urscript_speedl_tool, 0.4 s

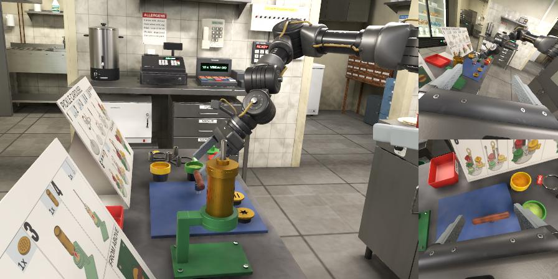R -3 335 899, -69 72 -11, -16 0 99, 110. L 267 101 437, -38 15 92, 92 -8 39, 110. Camera 431, 2 29 96, 100 -5 0

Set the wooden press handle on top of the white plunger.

speedl(in_tool([-0.004, 0.002, 0.005, 0.00, 0.00, -0.01]), a=5) # right
rq_move(1) # right
speedl(in_tool([0.000, 0.000, 0.000, 0.00, 0.00, 0.00]), a=5) # left
rq_move(0) # left
